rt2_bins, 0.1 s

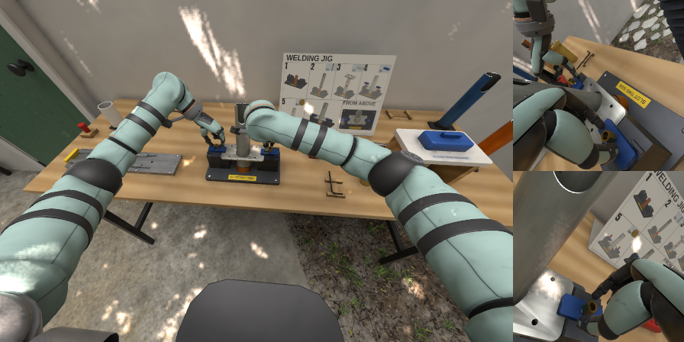R 570 1 927, 0 0 -100, 93 -36 0, 14, tips 13 20 104, 13 58 106, 5 36 59. L 571 184 928, 1 0 -100, 11 99 0, 13, tips 13 -21 104, 13 -57 105, 6 -36 58. Base. Head 5 45. Camera 145 8 1352, 60 6 -79, 8 -100 -1

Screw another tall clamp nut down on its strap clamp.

0 128 128 128 128 129 165 207 128 128 128 128 128 128 128 128 128 128 128 128 128 128 166 210 128 128 128 128 127 128 128 128 129 128 128 128 128 128
